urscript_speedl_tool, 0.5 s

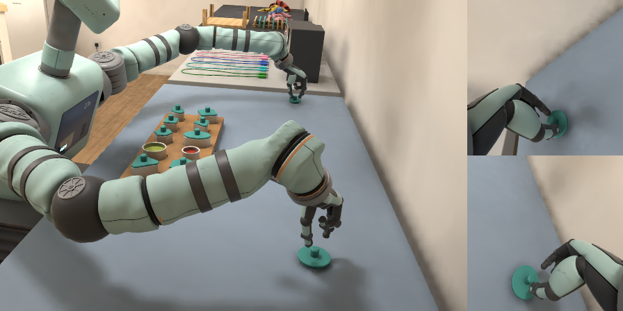R 160 413 589, 0 100 0, 81 0 59, 16, tips 12 19 104, 13 60 105, 6 36 62. L 240 436 1460, 0 100 0, -96 0 -28, 9, tips 13 -24 105, 13 -55 106, 5 -36 62. Base. Camera 463, 2 42 91, 100 -5 0

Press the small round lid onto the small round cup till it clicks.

speedl(in_tool([0.000, 0.000, 0.000, 0.00, 0.00, 0.00]), a=5) # right
rq_move(202) # right
set_thumb([0.000, 0.000, 0.000]) # right
set_index([0.000, 0.000, 0.000]) # right
set_middle([0.000, 0.000, 0.000]) # right
speedl(in_tool([0.000, -0.001, 0.003, 0.00, 0.00, 0.00]), a=5) # left
rq_move(255) # left
set_thumb([0.002, -0.011, -0.003]) # left
set_index([0.002, 0.015, -0.003]) # left
set_middle([0.000, 0.000, 0.000]) # left
set_base([0.000, 0.000, 0.000])
